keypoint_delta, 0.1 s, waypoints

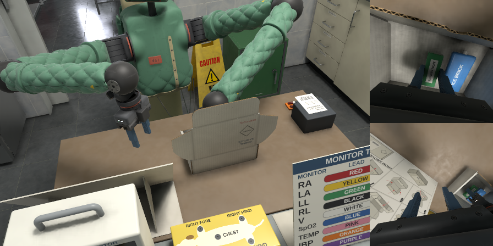R -186 620 643, 8 100 -6, 44 2 90, 55. L 51 805 745, 0 100 0, 97 0 24, 33. Base. Camera 832, -6 67 74, 100 8 0

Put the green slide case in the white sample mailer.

R499499500 L499510500492500498509500503 B500500500
